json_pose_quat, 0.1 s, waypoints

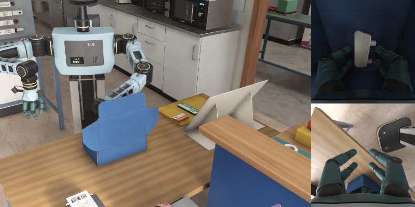R 420 -237 160, 0 1 -100, -94 34 0, 28, tips 19 -22 131, 19 22 131, -19 22 131, -19 -22 131. L 544 67 17, 0 0 -100, 93 38 0, 52, tips 19 34 131, 19 -34 131, -19 -34 131, -19 34 131. Base. Camera 1788 33 890, -87 19 -45, 19 98 3
{"right": {"position": [0.420, -0.237, 0.160], "rotation": [0.000, -0.574, 0.819, 0.003], "gripper": 0.028, "thumb": [0.019, -0.022, 0.131], "index": [0.019, 0.022, 0.131], "middle": [-0.019, 0.022, 0.131], "ring": [-0.019, -0.022, 0.131]}, "left": {"position": [0.544, 0.067, 0.017], "rotation": [0.002, 0.558, 0.830, 0.000], "gripper": 0.052, "thumb": [0.019, 0.034, 0.131], "index": [0.019, -0.034, 0.131], "middle": [-0.019, -0.034, 0.131], "ring": [-0.019, 0.034, 0.131]}, "base": [0.000, 0.000, 0.000]}

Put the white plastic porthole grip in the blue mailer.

{"right": {"rotation": [0.002, -0.570, 0.822, 0.003], "middle": [-0.019, 0.022, 0.132]}, "left": {"position": [0.542, 0.071, 0.075], "thumb": [0.019, 0.033, 0.130], "index": [0.019, -0.034, 0.130]}, "base": [0.000, 0.000, -0.001]}
